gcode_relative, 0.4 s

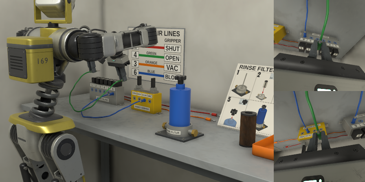R 476 66 174, 33 0 -94, 0 100 0, 13. L 477 306 192, 23 -1 -97, 1 100 0, 13. Base. Camera -848 -1350 475, 70 69 -18, 71 -71 0

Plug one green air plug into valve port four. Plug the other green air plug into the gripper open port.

T1 G91 G1 X9.3 Y0.2 Z-50.0 A0.0 B0.0 C0.0 S0.0
T2 G91 G1 X8.9 Y0.1 Z-59.8 A0.0 B0.0 C0.0 S0.0
